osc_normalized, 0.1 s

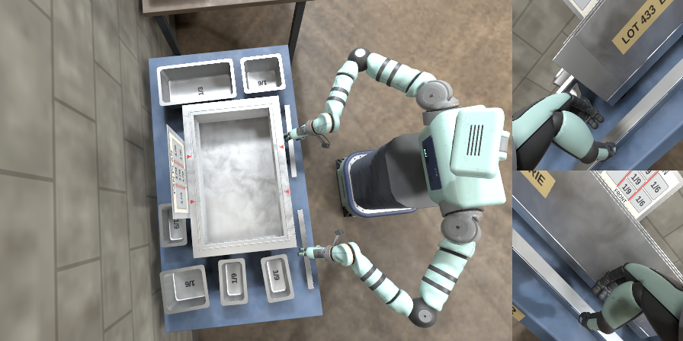R 595 -190 44, 14 0 -99, 99 -2 14, 31, tips 13 17 104, 18 61 106, 3 62 105. L 592 277 44, 14 0 -99, -99 -2 -14, 33, tips 13 -17 104, 18 -62 106, 4 -62 105. Base. Camera 782 113 1349, -1 -14 -99, -99 11 0

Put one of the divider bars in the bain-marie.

[0.006, -0.003, -0.020, 0.000, 0.000, 0.000, 0.21, 0.000, 0.000, 0.000, 0.000, 0.000, 0.000, 0.000, 0.000, 0.000, 0.003, -0.002, -0.024, 0.000, 0.000, 0.000, 0.19, 0.000, 0.000, 0.000, 0.000, 0.000, 0.000, 0.000, 0.000, 0.000, 0.000, 0.000, 0.000]
